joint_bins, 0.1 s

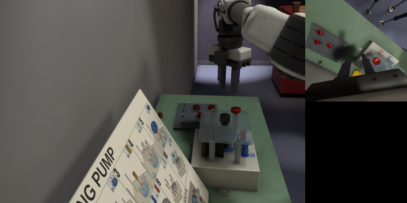R joints -46 109 76 123 67 92 53, 597 -128 1022, 0 1 -100, -74 68 1, 33. Torso joints 621. Base. Camera 645 715 1348, 19 -90 -40, -98 -18 -5

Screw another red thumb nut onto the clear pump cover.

136 126 133 125 132 125 110 77 127 128 128 128
